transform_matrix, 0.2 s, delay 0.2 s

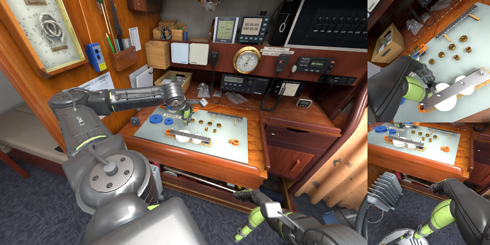R 281 141 64, -42 30 -86, 73 67 -12, 96, tips 15 -12 123, 21 106 124, 4 106 125, -13 107 122, -28 104 102. L 352 541 99, 0 0 -100, -75 -67 0, 10, tips 15 -34 124, 24 -59 125, 6 -60 125, -10 -43 55, -22 -42 51. Base. Head 59 38. Camera 64 78 530, 40 67 -62, 86 -51 0
right matrix: -0.538 0.731 -0.419 0.281 0.677 0.671 0.301 0.141 0.501 -0.121 -0.857 0.064; gripper: 0.096; thumb: 0.015 -0.012 0.123; index: 0.021 0.106 0.124; middle: 0.004 0.106 0.125; ring: -0.013 0.107 0.122; little: -0.028 0.104 0.102
left matrix: 0.667 -0.745 0.003 0.352 -0.745 -0.667 0.002 0.541 0.001 -0.003 -1.000 0.099; gripper: 0.010; thumb: 0.015 -0.034 0.124; index: 0.024 -0.059 0.125; middle: 0.006 -0.060 0.125; ring: -0.010 -0.043 0.055; little: -0.022 -0.042 0.051
base: 0.000 0.000 0.000
head: 1.037 0.672

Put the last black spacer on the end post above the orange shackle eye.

right matrix: -0.538 0.731 -0.419 0.281 0.678 0.671 0.301 0.141 0.501 -0.122 -0.857 0.064
left matrix: 0.667 -0.745 -0.003 0.292 -0.745 -0.667 0.001 0.576 -0.003 0.002 -1.000 0.087; gripper: 0.000; thumb: 0.016 -0.046 0.121; index: 0.023 -0.055 0.123; middle: 0.006 -0.052 0.122; ring: -0.010 -0.044 0.055; little: -0.021 -0.042 0.051
